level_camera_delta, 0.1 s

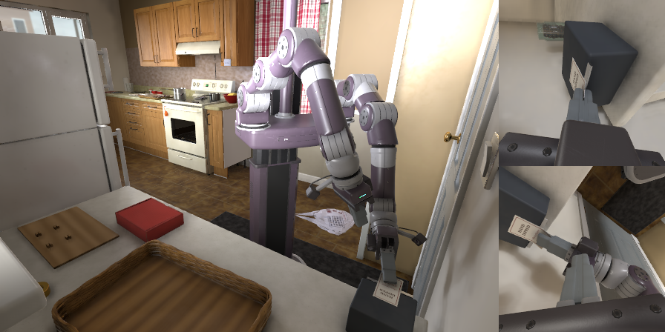R 284 364 577, 41 91 10, -22 -1 98, 0. L 344 484 504, -26 39 -88, 25 91 33, 0. Base. Camera 566, 0 36 93, 100 -1 0

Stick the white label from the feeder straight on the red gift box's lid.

R500500499500500500500 L500489499501500500503 B500500500
